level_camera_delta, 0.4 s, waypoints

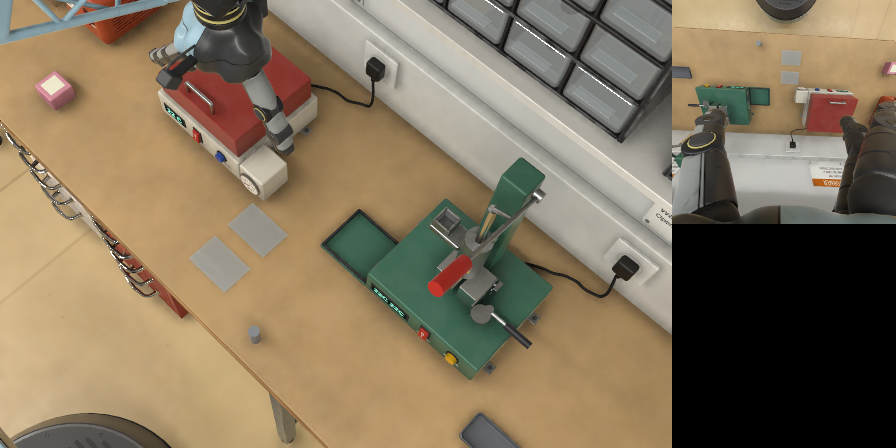R -113 895 604, 0 100 0, -72 0 69, 152, tips 0 -93 176, 30 121 160, 0 90 178, -30 121 160. Camera 2230, 2 90 43, 100 -3 0

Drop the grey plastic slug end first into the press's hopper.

R499542481501509495482t500515500i500504496m500486500r500504496
